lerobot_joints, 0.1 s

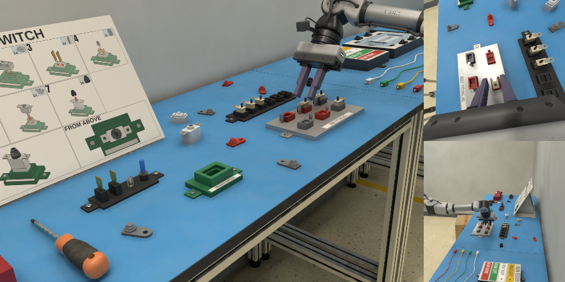R joints 73 84 -77 53 -66 93 -83, 755 -371 58, 24 55 -80, 91 -41 -1, 27. Torso joints 556. Base. Camera 599 644 379, 34 -85 -40, -94 -35 -6
{"j1.pos": 72.8, "j2.pos": 83.8, "j3.pos": -77.3, "j4.pos": 53.3, "j5.pos": -65.9, "j6.pos": 93.3, "j7.pos": -83.3, "grip.pos": 24, "t1.pos": 556.2, "forward.pos": 0.0, "left.pos": 0.0, "turn_left.pos": 0.0}

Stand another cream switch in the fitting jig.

{"j1.pos": 76.5, "j2.pos": 84.2, "j3.pos": -77.0, "j4.pos": 60.9, "j5.pos": -67.0, "j6.pos": 85.6, "j7.pos": -68.9, "grip.pos": 24, "t1.pos": 556.2, "forward.pos": 0.0, "left.pos": 0.0, "turn_left.pos": 0.0}
